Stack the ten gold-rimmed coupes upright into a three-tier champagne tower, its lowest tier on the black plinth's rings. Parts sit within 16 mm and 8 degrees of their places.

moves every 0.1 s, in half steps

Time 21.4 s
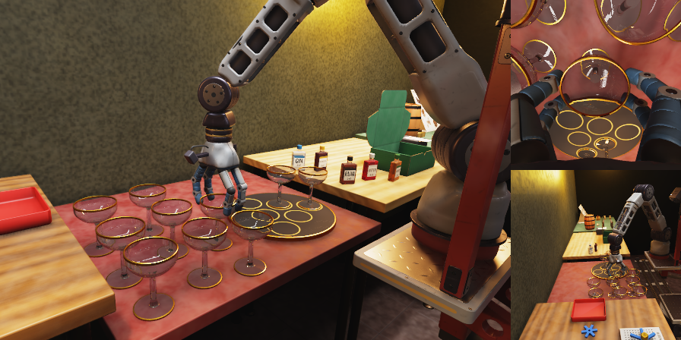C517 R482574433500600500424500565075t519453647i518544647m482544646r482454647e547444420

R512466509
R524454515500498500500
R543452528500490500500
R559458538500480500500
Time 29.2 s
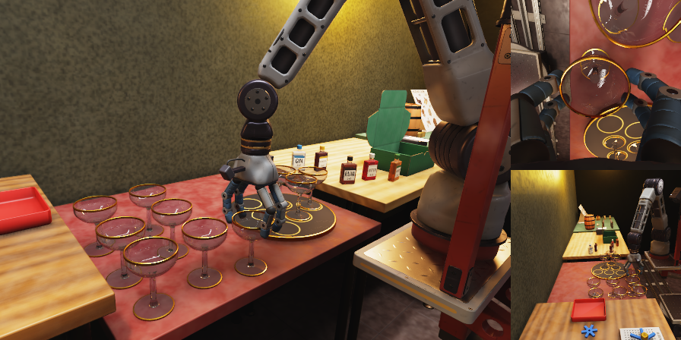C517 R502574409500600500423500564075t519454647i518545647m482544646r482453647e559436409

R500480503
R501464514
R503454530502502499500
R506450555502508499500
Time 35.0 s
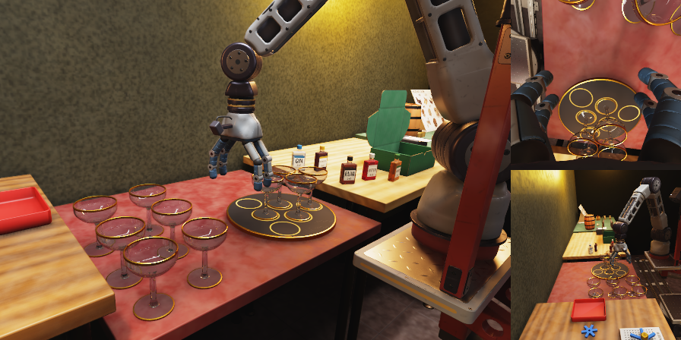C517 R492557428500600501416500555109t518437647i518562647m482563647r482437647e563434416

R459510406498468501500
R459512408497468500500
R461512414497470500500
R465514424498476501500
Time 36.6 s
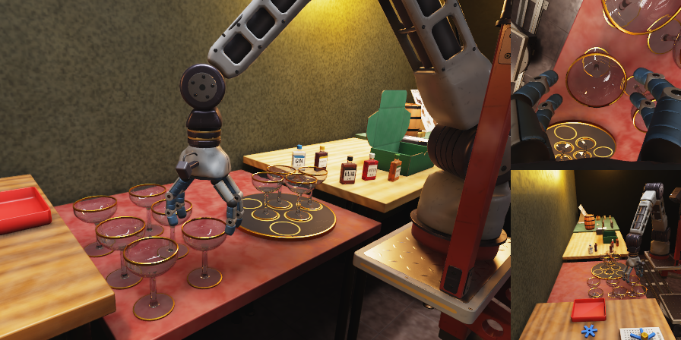C517 R479570397500600500404500526093t518446647i518555647m482555647r482444647e548443403

R500536500t500507500i500489500m500489500r500511500
R500522500t500505500i500489500m500489500r500511500
R500510500t500505500i500495500m500490500r500511500
Rt500506500i500501500m500499500r500499500
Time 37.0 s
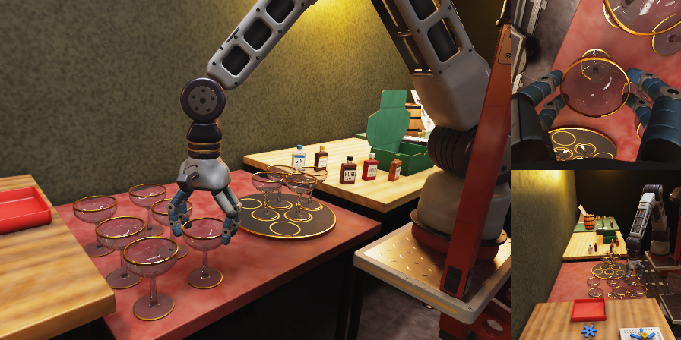C517 R479574397500600500404500526078t518452647i518546647m482546647r482452647e545445403

Rt500507500m500501500r500499500
Rt500499500i500493500m500494500r500506500
Rt500503500i500483499m500483499r500515499
Rt500509500i500475497m500475497r500523498
Rt500512499i500478497
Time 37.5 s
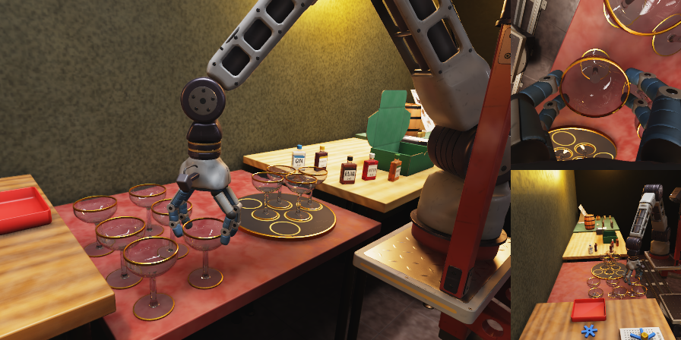C517 R479574397500600500404500526075t518453647i518543646m482543646r482453647e545445403

Rm500479497r500524497
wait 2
R501492502
R504480505
R514462515500498500500
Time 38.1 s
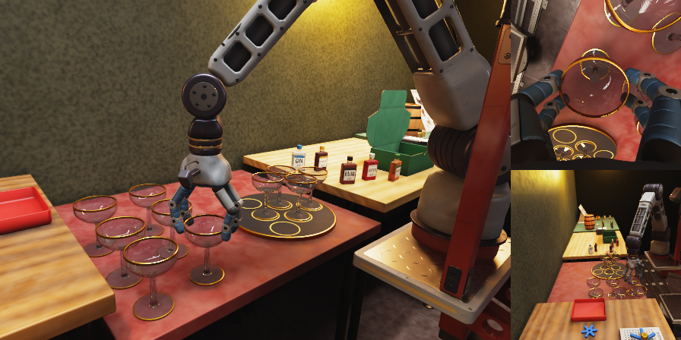C517 R479571397500600500403500526074t518453647i518543646m482543646r482453647e547444403

R524450529
R544448549500494500500
R559458566500490500500
R569470578500486500500
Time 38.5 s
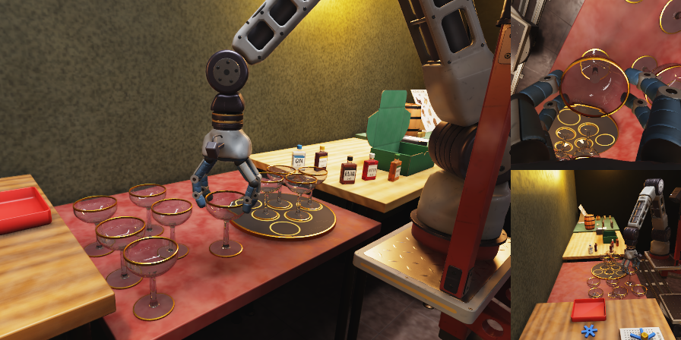C517 R490561409500600500402500521074t518453647i518543646m482543646r482453647e558437408

R573480583500486500500
R575488584500486500500
R575494584502484499500
R574500585502484499500
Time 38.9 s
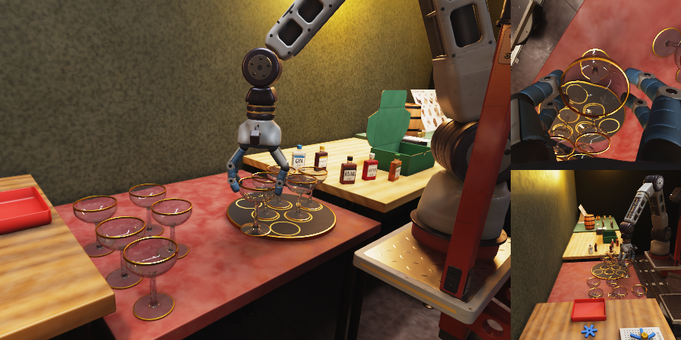C517 R506559427499600500400500509074t518453647i518543646m482543646r482453647e571431414

R574504582502486499500
R570510577502488499500
R563516570502490499500
R550524557500494497500
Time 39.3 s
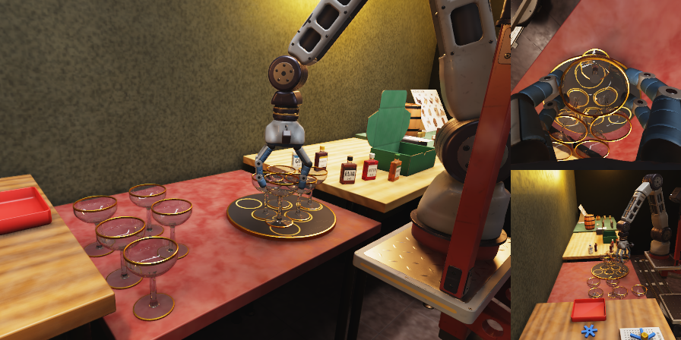C517 R520562444500600500400500501074t518453647i518543646m482543646r482453647e578429420

R536528541
R520526523500498500500
R509520508
hold
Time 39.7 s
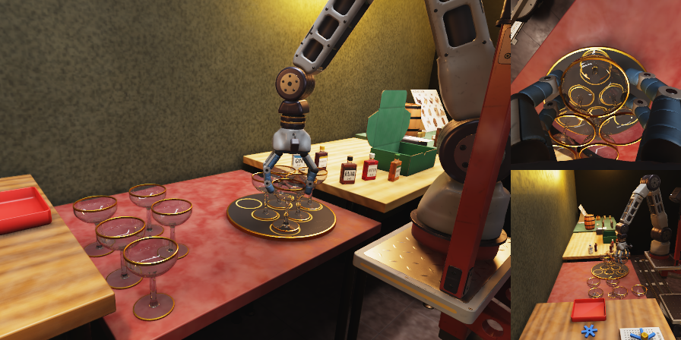C517 R524568448500600499400500500074t518453647i518543646m482543646r482453647e576430423

R500502500
hold
hold
R499504508
R499508516
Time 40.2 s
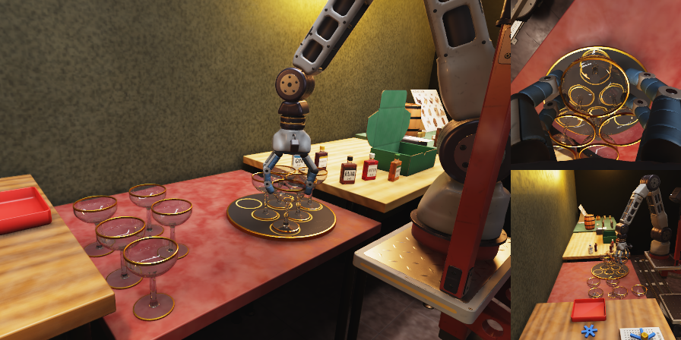C517 R524568449500600500400500500074t518453647i518543646m482543646r482453647e576430424

R499512516
R501512512
R500510507
R500506503
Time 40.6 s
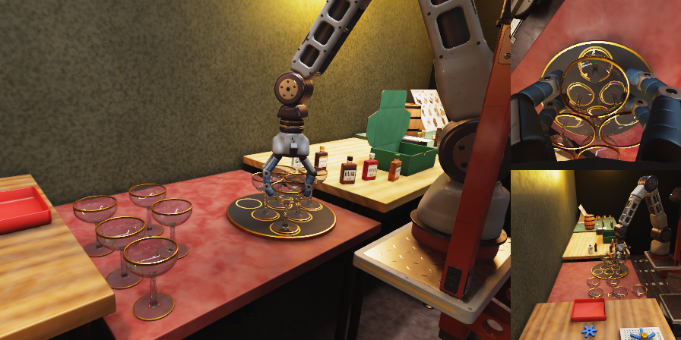C517 R524570451500600500400500500074t518453647i518543646m482543646r482453647e573432426

R500504500
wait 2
R500500500
hold
R500500500
hold
Rt500507500i500488499m500488499r500514499
R500502500t500501500i500498500m500498500r500502500
R500504500t500499500i500501500m500501500r500499500
hold
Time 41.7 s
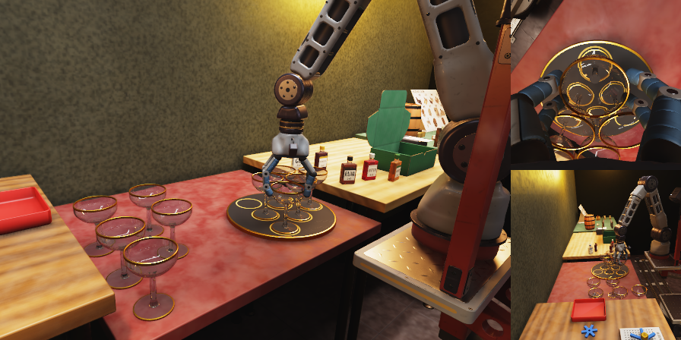C517 R524571451500600500400500500077t519452647i518545646m482545646r482451646e573432426

Rt500499500i500501500m500501500
Rt500499500r500499500
R500498500t500496500i500504500m500504500r500496500
R500488500t500493500i500510500m500511500r500492500
R500474500500502500500t500491500i500513500m500513500r500490500
R494454499t500490500i500512500m500512500r500489500
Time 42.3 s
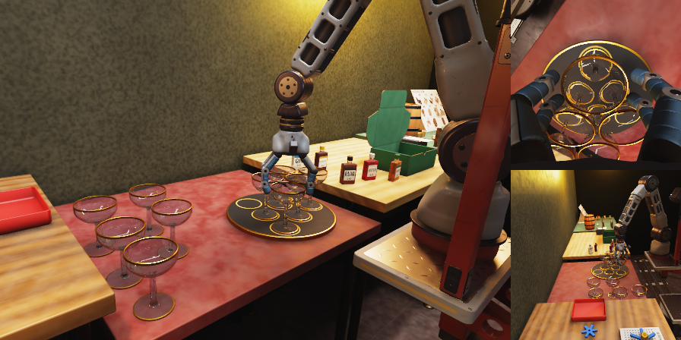C517 R524568451500600500400500500094t519444647i518554647m482554647r482444647e575431425

R479446498500500500500t500492500i500509500m500509500r500492500
R449452498500496500500r500496500
R421468494500494500500r500499500
R401486495500492500500
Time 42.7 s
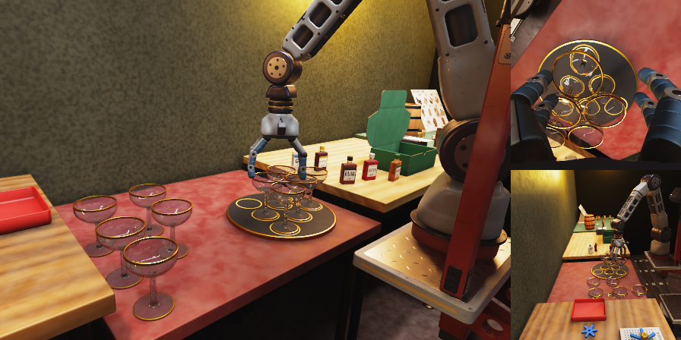C517 R514558451500600500400500498110t519437647i518563647m482563647r482437647e576430423

R391498495500490500500
R388504494500488500500
R388504491500488500500
R388506491500490500500
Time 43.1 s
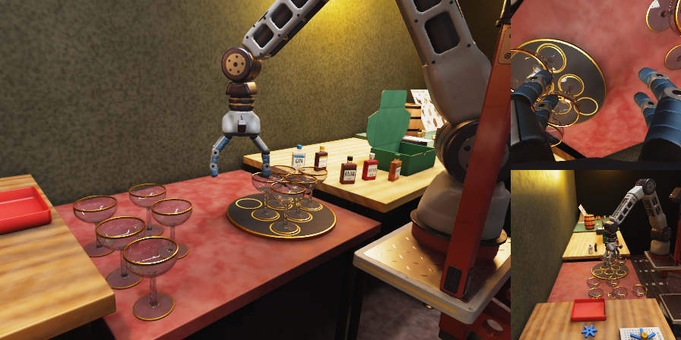C517 R490558449501600500401501490110t519437647i518563647m482563647r482437647e560437425

R388506494500490503500
R388504494500490503500
R388504494501488502500
R388504494501488502500
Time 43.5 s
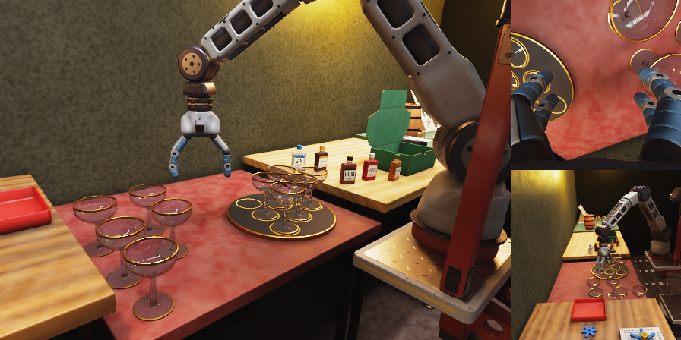C517 R466559447501600500402501482110t519437647i518563647m482563647r482437647e544448426

R392506493498490501500
R398506494498492501500
R408508494501492502500
R426512495
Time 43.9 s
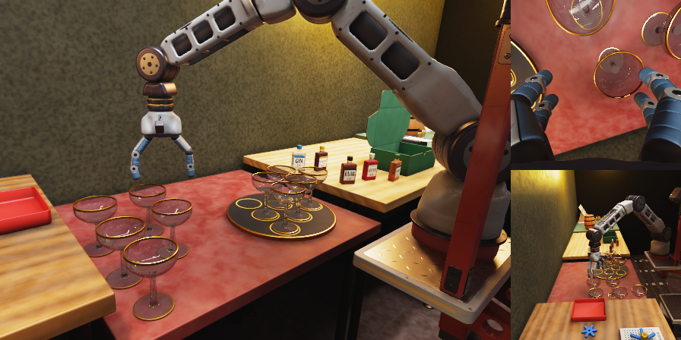C517 R444560446501600500403501475110t519437647i518563647m482563647r482437647e529463427

R448516497
R469516498498498501500
R484512499
hold
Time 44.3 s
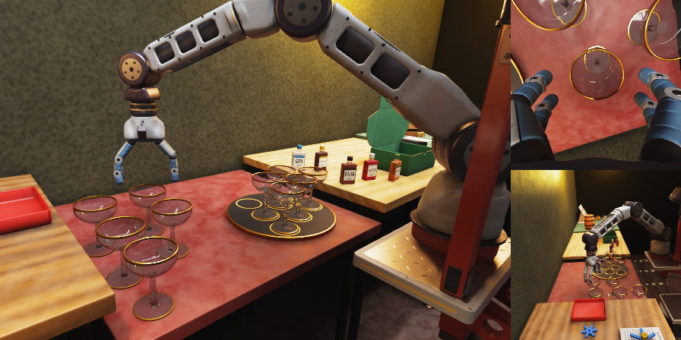C517 R436563445501600500403501474110t519437647i518563647m482563647r482437647e523470427

R500502500
hold
hold
R500512497t500505500i500497500m500497500r500503500
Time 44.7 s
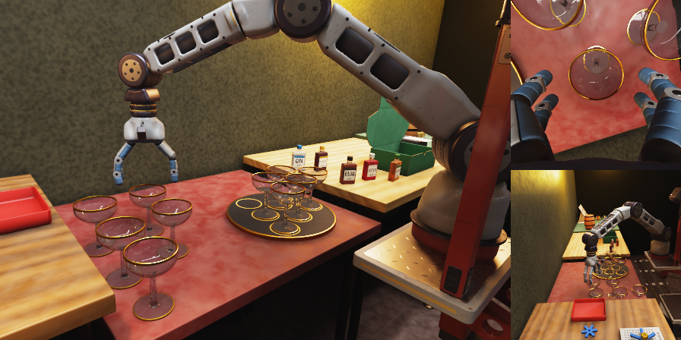C517 R436564445500600500403500474110t519437647i518563647m482563647r482437647e523470427

R500524497t500508500i500494500m500494500r500506500
R500538497t500510500i500491500m500491500r500509500
R502542499t500509500i500490500m500489500r500511500
R500536500t500507500i500489500m500489500r500511500
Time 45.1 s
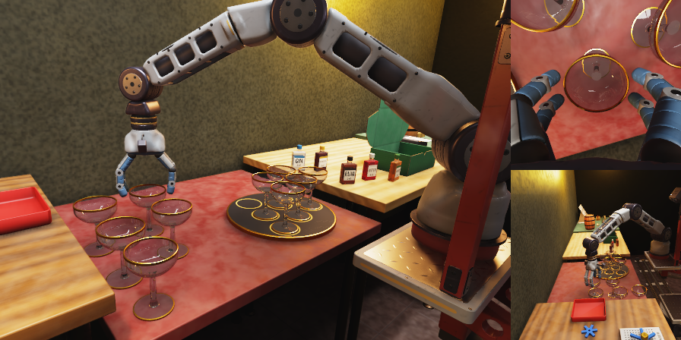C517 R436572445501600500403500474088t519448647i518553647m482552647r482447647e521473427

R500522500t500505500i500488500m500489500r500511500
R500512500t500504500i500489500m500490500r500511500
Rt500505500i500495500m500495500r500505500
Rt500503500i500501500m500501500r500500501
Rt500501500i500492500m500492500r500509500
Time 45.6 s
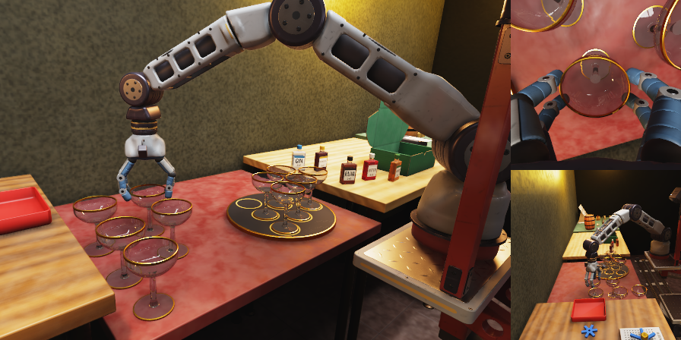C517 R436574445500600500403500474076t519452647i518544647m482544647r482453647e521474427

Rt500506501i500482499m500483499r500518499
Rt500511500i500476497m500476497r500524497
Ri500478497m500478497
Rm500480497r500524497
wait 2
R501492502
R505480504
R516460511501500502500
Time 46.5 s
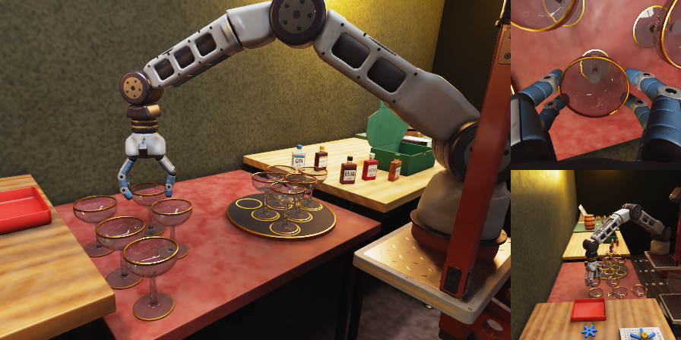C517 R437572445500600500403500474074t519453647i518543647m482543646r482453647e521473427

R530448523501498502500
R551446542500488500500
R568452557500476500500
R580460563500468500500
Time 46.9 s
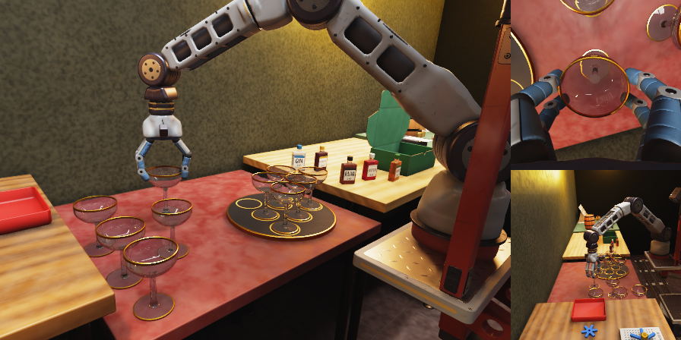C517 R447562453500600500406500465074t519453647i518543647m482543646r482453647e531462430

R585470566499464498500
R587478569499462498500
R587484569500462500500
R587488570500462500500
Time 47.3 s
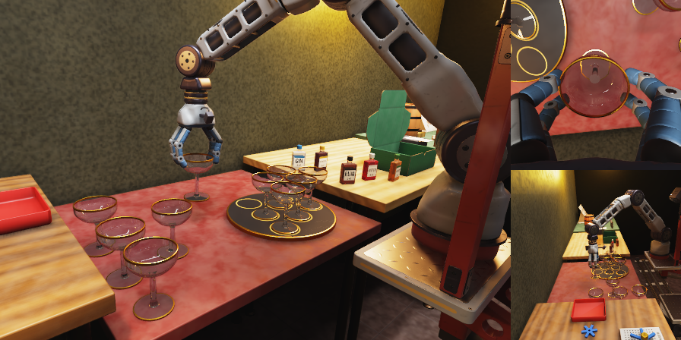C517 R465557468499600500419499441074t519453647i518543647m482543646r482453647e543451436

R588492571502462499500
R588498571502462499500
R586506568500462500500
R580518563500466500500
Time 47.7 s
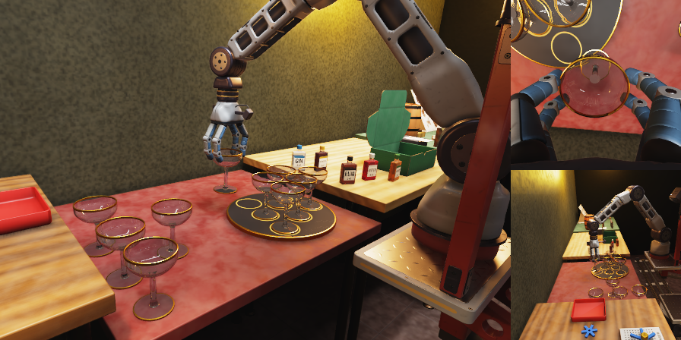C517 R484556483499600500439500421074t519453647i518543647m482543646r482453647e554446442

R572528556502474499500
R553540540500486497500
R531544524
R514536512500498500500
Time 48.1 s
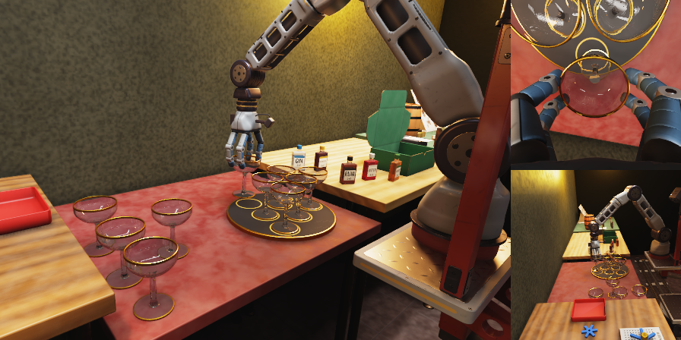C517 R496564493500600500449500414074t519453647i518543647m482543646r482453647e557446447

R506522505
R501510502
hold
hold
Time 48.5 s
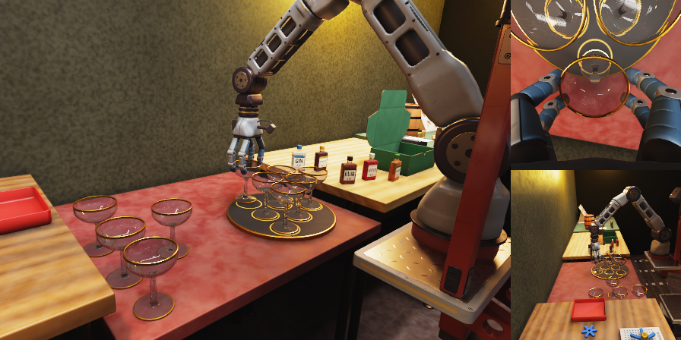C517 R497568493500600500450500413074t519453647i518543647m482543646r482453647e556447449

R506504495
R511508492
R514512492
R511512494
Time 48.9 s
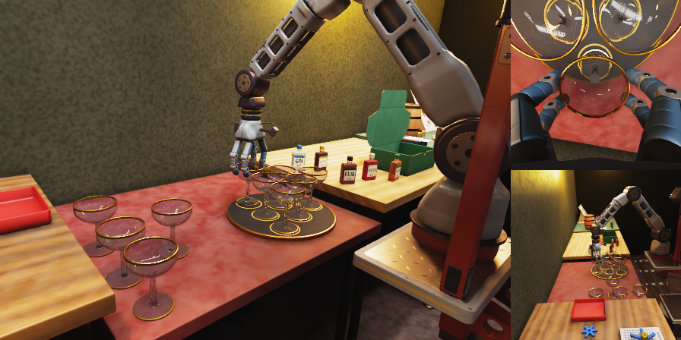C517 R499570492500600500450500413074t519453647i518543647m482543646r482453647e557447448

R506510495
R502506499
R500504500
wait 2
R500500500
hold
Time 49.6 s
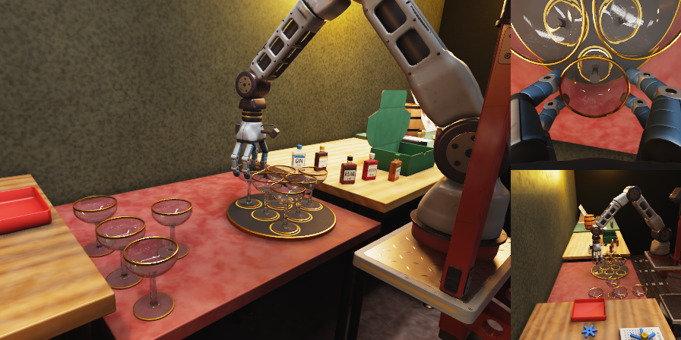C517 R499570492500600500450500413074t519453647i518543647m482543646r482453647e557447448

hold
hold
R500500500
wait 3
R500502500t499508500i500485499m500486499r500517499
R500504500t500502500i500496500m500496500r500505500
Rt500499500i500501500m500501500r500499500
R500504500
Rt500499500r500499500
Rt500499500i500501500m500501500r500499500
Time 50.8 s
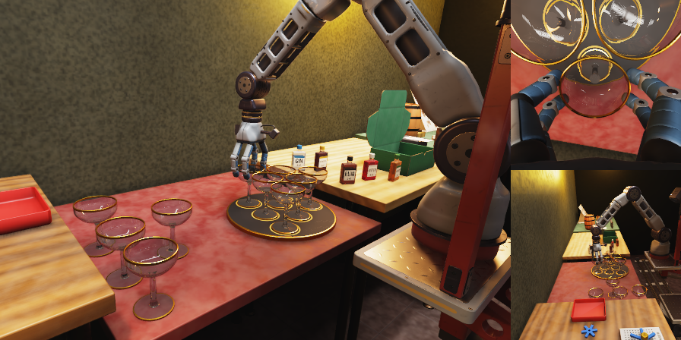C517 R499571492500600500450500413078t519451647i518545647m482545646r482451647e556447448

R502494499t500496500i500503500m500503500r500497500
R502482499t500493500i500510500m500510500r500493500
R499462498t500491500i500513500m500513500r500490500
R492448493t500490500i500513500m500513500r500489500
